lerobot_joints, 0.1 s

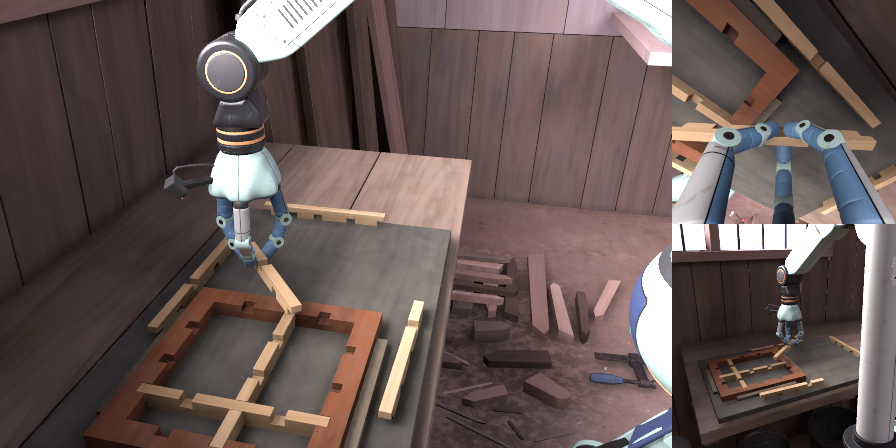R joints -24 46 77 -3 51 86, 526 245 84, -3 0 -100, 50 -87 -2, 14, tips 0 -15 146, 9 3 146, -18 10 147. Torso joints 274. Base. Camera 31 815 505, 48 -75 -45, -84 -53 0
{"j1.pos": -23.8, "j2.pos": 46.2, "j3.pos": 77.0, "j4.pos": -3.1, "j5.pos": 51.1, "j6.pos": 85.8, "grip.pos": 10, "thumb_x.pos": 0.0, "thumb_y.pos": -14.8, "thumb_z.pos": 145.7, "index_x.pos": 8.8, "index_y.pos": 3.1, "index_z.pos": 146.2, "middle_x.pos": -17.7, "middle_y.pos": 9.6, "middle_z.pos": 146.9, "t1.pos": 273.9, "forward.pos": 0.0, "left.pos": 0.0, "turn_left.pos": 0.0}

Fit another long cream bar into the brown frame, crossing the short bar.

{"j1.pos": -28.3, "j2.pos": 47.2, "j3.pos": 75.4, "j4.pos": -2.5, "j5.pos": 52.1, "j6.pos": 104.4, "grip.pos": 0, "thumb_x.pos": 0.0, "thumb_y.pos": -13.9, "thumb_z.pos": 145.3, "index_x.pos": 4.3, "index_y.pos": 2.8, "index_z.pos": 144.8, "middle_x.pos": -12.2, "middle_y.pos": 7.3, "middle_z.pos": 145.0, "t1.pos": 273.9, "forward.pos": -0.3, "left.pos": 0.1, "turn_left.pos": 0.0}
